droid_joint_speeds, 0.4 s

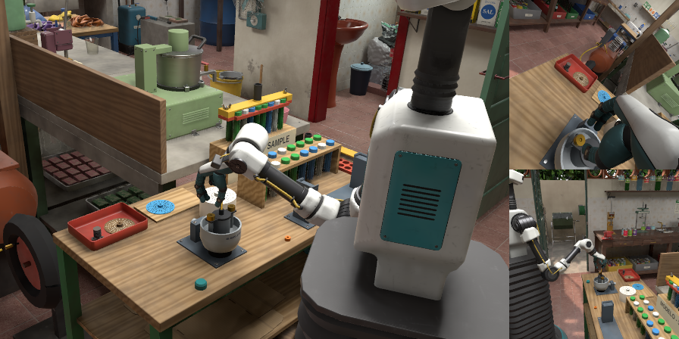R joints 8 17 114 2 -88 25, 461 -336 187, 1 -1 -100, 93 -37 1, 28, tips 15 25 124, 24 68 125, 7 68 125, -10 40 65, -21 39 59. Torso joints 447. Base. Camera 47 845 881, 22 -87 -43, -96 -27 6

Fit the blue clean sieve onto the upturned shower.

[0.03, 0.00, -0.06, 0.01, 0.02, -0.01, 0.71, 0.000, 0.000, 0.000, 0.000, 0.000, 0.000, 0.000, 0.000, 0.000, 0.000, 0.000, 0.000, 0.000, 0.000, 0.000, 0.000, 0.097, -0.046, 0.193]
